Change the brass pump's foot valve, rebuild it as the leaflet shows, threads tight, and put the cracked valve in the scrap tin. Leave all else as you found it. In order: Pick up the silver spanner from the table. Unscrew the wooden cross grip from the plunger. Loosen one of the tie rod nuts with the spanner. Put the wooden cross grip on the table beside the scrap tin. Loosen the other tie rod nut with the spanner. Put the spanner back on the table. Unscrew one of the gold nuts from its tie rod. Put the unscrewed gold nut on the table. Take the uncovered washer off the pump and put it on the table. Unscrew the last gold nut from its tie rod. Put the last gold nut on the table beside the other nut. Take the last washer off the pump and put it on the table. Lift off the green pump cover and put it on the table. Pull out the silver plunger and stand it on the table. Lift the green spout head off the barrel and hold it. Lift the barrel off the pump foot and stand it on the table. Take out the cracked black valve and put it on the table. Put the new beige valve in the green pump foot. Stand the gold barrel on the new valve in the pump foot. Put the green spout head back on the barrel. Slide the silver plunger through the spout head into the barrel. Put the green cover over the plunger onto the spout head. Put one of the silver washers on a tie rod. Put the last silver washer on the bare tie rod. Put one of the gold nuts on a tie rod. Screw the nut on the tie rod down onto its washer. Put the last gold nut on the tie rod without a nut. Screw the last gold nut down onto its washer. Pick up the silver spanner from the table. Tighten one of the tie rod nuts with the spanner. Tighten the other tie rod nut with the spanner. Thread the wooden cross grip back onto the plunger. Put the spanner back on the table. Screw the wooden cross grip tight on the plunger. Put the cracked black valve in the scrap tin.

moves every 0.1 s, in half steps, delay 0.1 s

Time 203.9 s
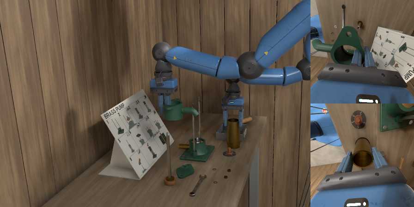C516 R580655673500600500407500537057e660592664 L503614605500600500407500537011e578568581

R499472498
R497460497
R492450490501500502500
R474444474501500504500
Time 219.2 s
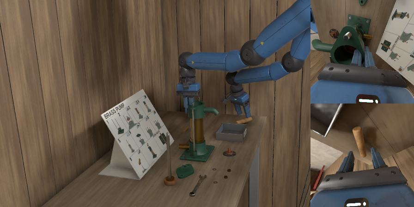C516 R609667745529594519444500583051e651587685 L530633662501600499407501537011e588561609

hold
L502492499500500500500
L502494499
L502498499502500499500
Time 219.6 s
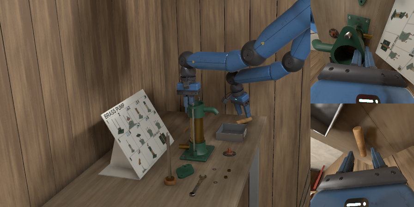C516 R609667744529594519444500583051e651586685 L530632662500600499407500537011e588562609

L502502499
L502502499
hold
hold
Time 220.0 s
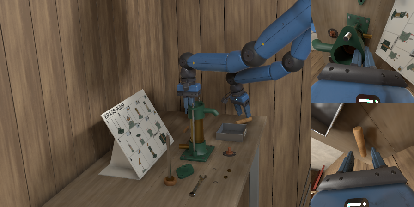C516 R609667744529594519444500583051e651586685 L530634662500600500407499537011e588562608

hold
L502492499
L502494499501500502515
hold
hold
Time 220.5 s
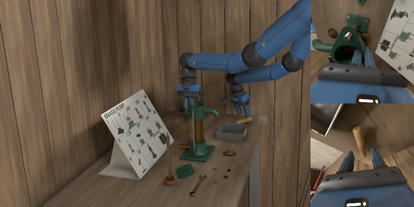C516 R609667744529594519444500583051e651586685 L530633662498600501407498537011e589563608

hold
L504500499
L502488499
L500472500
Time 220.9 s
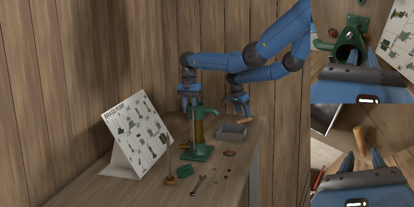C516 R610667744529594519444500583051e651586685 L530632662499600501407499537026e589563608

L500452500
L501440497500500500513
L499448496500498500500
L492464490501492502500
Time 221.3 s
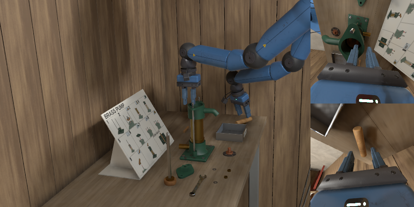C516 R609667744529594519444500583051e651586685 L530622662498600501407498537028e590564607

L473474476504480509500
L457482457507466517500
L446490435513450521500
L447498416518440523500
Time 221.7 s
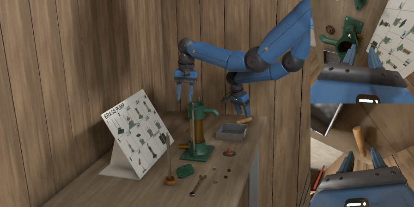C516 R609667745529594519444500583051e651586685 L523616655489599504402489517039e590567603

L453500403520436522500
L462500399523436521500
L466502397527436519500
L468502399529438519500
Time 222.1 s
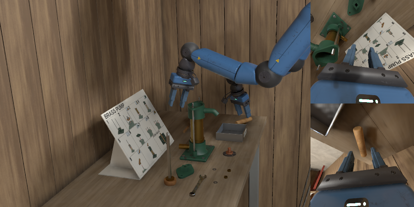C516 R609667744529594519444500583051e651586685 L513617634470595510409475467039e596578589

L468502399531440518500
L470502398535440518500
L470502398539442517500
L472504402538446515500
